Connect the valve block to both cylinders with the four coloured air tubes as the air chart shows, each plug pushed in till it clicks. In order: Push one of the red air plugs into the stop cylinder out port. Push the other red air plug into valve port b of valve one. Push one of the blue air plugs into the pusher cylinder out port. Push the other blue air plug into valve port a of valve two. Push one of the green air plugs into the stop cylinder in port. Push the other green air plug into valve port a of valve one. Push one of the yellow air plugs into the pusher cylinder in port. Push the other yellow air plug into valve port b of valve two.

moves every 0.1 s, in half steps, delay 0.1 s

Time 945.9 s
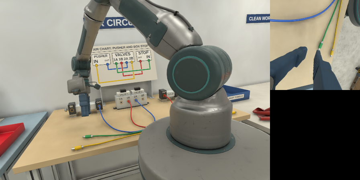C514 R431571419505595469512469406024e481445392

R493520486
hold
R500498500500500502500
hold
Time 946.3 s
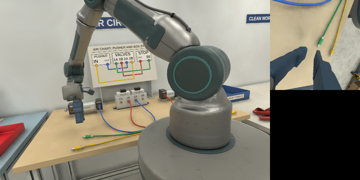C514 R427576415507595469519468407024e477449391

hold
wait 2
R505496497
R507496498
hold
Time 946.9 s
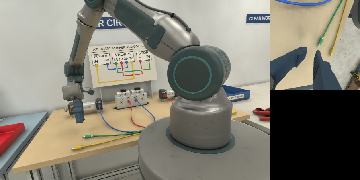C514 R427576415507595468520468407024e477449391

hold
hold
R513506491500504500500
R525514483500508500500
